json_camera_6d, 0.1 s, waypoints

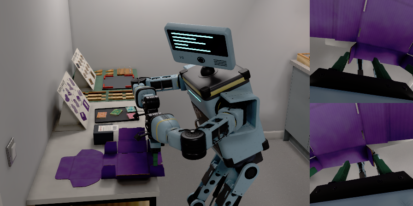R -15 195 1904, 1 95 31, -6 -31 95, 70. L -1 268 1719, -1 91 42, -8 -42 90, 70. Base. Camera 969, -1 -93 -37
{"right": {"position": [-0.015, 0.195, 1.904], "rotation": [-0.998, 0.032, -0.057, -0.065, -0.310, 0.948], "gripper": 0.070}, "left": {"position": [-0.001, 0.268, 1.719], "rotation": [-0.997, 0.029, -0.075, -0.080, -0.420, 0.904], "gripper": 0.070}, "base": [0.000, 0.000, 0.000]}

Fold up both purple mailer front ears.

{"right": {"position": [-0.016, 0.199, 1.904], "rotation": [-0.998, 0.035, -0.050, -0.058, -0.294, 0.954], "gripper": 0.070}, "left": {"position": [-0.001, 0.271, 1.721], "rotation": [-0.998, 0.026, -0.062, -0.067, -0.434, 0.898], "gripper": 0.070}, "base": [0.000, 0.001, 0.001]}
